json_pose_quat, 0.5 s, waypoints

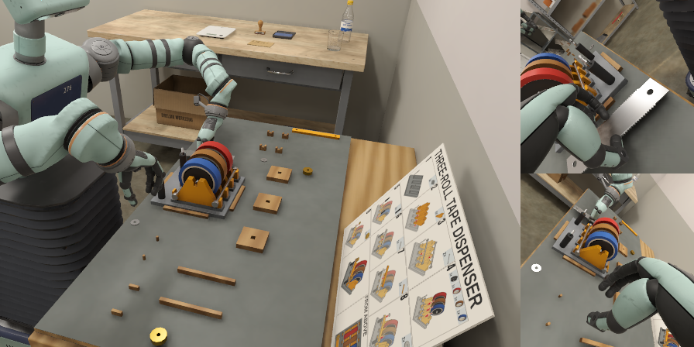R 511 -251 174, 0 0 -100, 32 95 0, 31, tips 12 18 104, 20 61 105, 5 61 105. L 481 145 32, 0 0 -100, 1 100 0, 16, tips 14 -18 92, 15 -55 92, 5 -37 54. Base. Camera 853 -789 621, -18 82 -54, 97 25 5
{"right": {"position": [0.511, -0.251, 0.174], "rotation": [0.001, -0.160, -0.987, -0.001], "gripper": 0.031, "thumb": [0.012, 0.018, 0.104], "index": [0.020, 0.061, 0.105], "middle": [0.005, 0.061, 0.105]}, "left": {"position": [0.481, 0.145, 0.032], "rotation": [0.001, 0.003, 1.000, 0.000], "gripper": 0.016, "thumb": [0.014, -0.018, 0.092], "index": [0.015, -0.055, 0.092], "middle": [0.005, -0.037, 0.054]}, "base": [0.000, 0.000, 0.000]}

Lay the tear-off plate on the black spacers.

{"right": {"thumb": [0.012, 0.017, 0.104], "index": [0.020, 0.062, 0.105]}, "left": {"position": [0.482, 0.144, 0.050], "rotation": [0.000, 0.001, 1.000, 0.000], "gripper": 0.001, "thumb": [0.014, -0.023, 0.088], "index": [0.016, -0.046, 0.088], "middle": [0.005, -0.038, 0.052]}}
